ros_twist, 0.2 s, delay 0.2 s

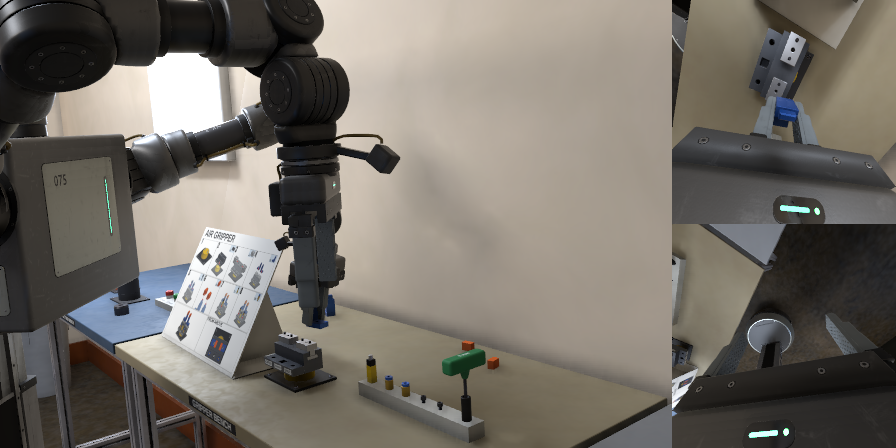R 561 -294 332, 0 0 -100, 0 -100 0, 110. L 436 275 134, -18 13 -98, 56 83 1, 24. Base. Camera 704 -1038 500, -16 98 -14, 99 15 -7

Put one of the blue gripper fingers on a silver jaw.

right_twist: {linear: {x: 0.000, y: 0.000, z: 0.000}, angular: {x: 0.00, y: 0.00, z: 0.00}}
right_gripper: {position: 0.110}
left_twist: {linear: {x: -0.017, y: 0.012, z: -0.024}, angular: {x: 0.00, y: 0.00, z: 0.00}}
left_gripper: {position: 0.000}
cmd_vel: {linear: {x: 0.000, y: 0.000}, angular: {z: 0.00}}
